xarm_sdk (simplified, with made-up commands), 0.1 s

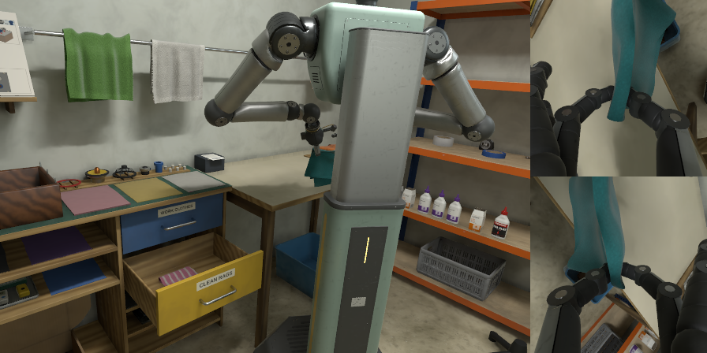R 402 -140 958, 55 33 -77, 81 -1 58, 0, tips 0 -11 144, 23 88 140, 0 7 145, -23 88 141. L 398 -22 957, 53 -37 -76, -82 1 -57, 1, tips 0 10 144, 23 -77 145, 0 -8 146, -23 -87 141. Base. Camera -1039 491 1286, 94 -19 -29, -18 -98 6
right.set_servo_cartesian([401.8, -139.6, 958.1, 142.7, -15.7, 101.1])
right.set_gripper_position(1)
right.move_thumb(0.0, -10.8, 143.7)
right.move_index(23.0, 88.4, 140.5)
right.move_middle(0.0, 7.0, 145.1)
right.move_ring(-23.0, 88.1, 140.7)
left.set_servo_cartesian([397.9, -21.7, 957.4, -143.1, -17.1, -103.4])
left.set_gripper_position(7)
left.move_thumb(0.0, 10.3, 143.7)
left.move_index(23.0, -77.5, 145.0)
left.move_middle(0.0, -8.4, 145.7)
left.move_ring(-23.0, -87.3, 141.2)
base.move(0.0, 0.0, 0.0)

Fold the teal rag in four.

right.set_servo_cartesian([402.2, -137.3, 958.2, 142.8, -15.5, 101.0])
right.set_gripper_position(0)
right.move_thumb(0.0, -4.7, 141.3)
right.move_index(23.0, 88.3, 140.8)
right.move_middle(0.0, -3.9, 140.1)
right.move_ring(-23.0, 88.9, 140.3)
left.set_servo_cartesian([398.3, -19.4, 957.3, -143.0, -17.3, -103.5])
left.set_gripper_position(0)
left.move_thumb(0.0, 4.1, 141.3)
left.move_index(23.0, -77.3, 145.1)
left.move_middle(0.0, 4.6, 139.7)
left.move_ring(-23.0, -88.3, 140.5)
base.move(-0.1, 0.8, 0.0)
